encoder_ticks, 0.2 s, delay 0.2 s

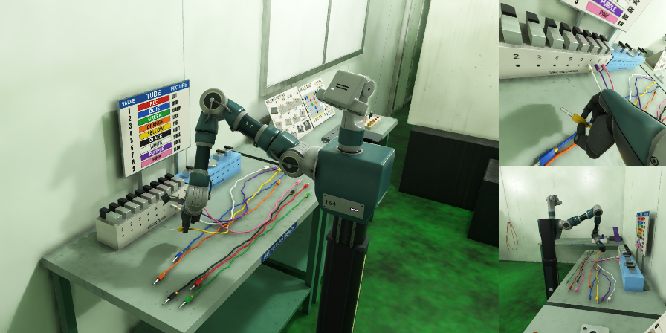R joints -1 115 -51 122 -110 66 -4, 202 -534 67, 12 -8 -99, -76 -64 -4, 2, tips 18 33 107, 18 57 108, 7 44 66, -10 42 59, -22 40 54. Torso joints 749. Base. Camera 1305 349 979, -79 -44 -42, -50 86 4
2038,3361,1466,3433,794,2801,2000,2,18,33,107,18,57,108,7,44,66,-10,42,59,-22,40,54,749,0,0,2048

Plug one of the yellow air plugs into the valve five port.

2076,3373,1400,3297,1013,2779,1992,0,19,48,98,21,43,99,7,45,64,-10,42,58,-22,41,53,749,0,0,2048
